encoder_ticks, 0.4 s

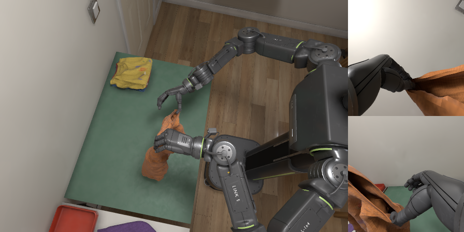R joints 60 33 -71 97 37 -32 98, 601 24 334, 9 84 -54, 100 -8 4, 63, tips 16 0 102, 18 75 105, 3 76 105, -10 76 102, -23 78 91. L joints 83 59 -72 121 23 -66 55, 601 211 511, 65 15 -74, -75 22 -62, 0, tips 16 -30 106, 17 -41 105, 4 -37 104, -11 -38 102, -23 -40 92. Torso joints 856. Base. Camera 565 366 1155, 1 -36 -93, -98 -19 7
2726,2429,1243,3150,2473,1689,3158,63,16,0,102,18,75,105,3,76,105,-10,76,102,-23,78,91,2997,2714,1226,3429,2312,1296,2675,0,16,-30,106,17,-41,105,4,-37,104,-11,-38,102,-23,-40,92,856,0,0,2048

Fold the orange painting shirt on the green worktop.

2725,2453,1239,3153,2497,1715,3140,65,9,-2,102,18,75,105,3,76,105,-10,76,102,-23,78,91,2998,2715,1227,3428,2313,1296,2674,0,16,-60,93,16,-27,98,4,-34,101,-11,-38,102,-23,-40,92,856,0,0,2048
